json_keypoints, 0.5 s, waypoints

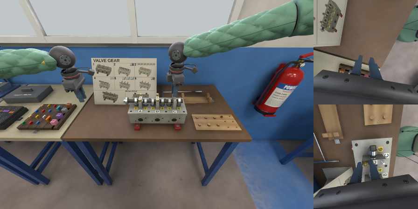R 690 -91 163, 0 0 -100, -99 -15 0, 21. L 657 389 152, 0 -1 -100, -100 -9 0, 21. Base. Head 0 39. Camera 147 3 531, 77 0 -64, 0 -100 0
{"right": {"points": [689.8, -91.1, 283.5, 710.0, -88.4, 163.5, 669.4, -94.6, 163.5]}, "left": {"points": [657.1, 389.7, 271.8, 636.6, 387.1, 151.8, 677.0, 390.9, 151.7]}, "base": [0.0, 0.0, 0.000], "head": [0.000, 0.682]}

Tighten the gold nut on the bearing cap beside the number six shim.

{"right": {"points": [689.9, -91.2, 283.4, 703.5, -76.2, 163.3, 676.1, -106.8, 163.4]}, "left": {"points": [657.0, 389.6, 271.7, 636.5, 387.2, 151.8, 676.9, 390.9, 151.7]}}
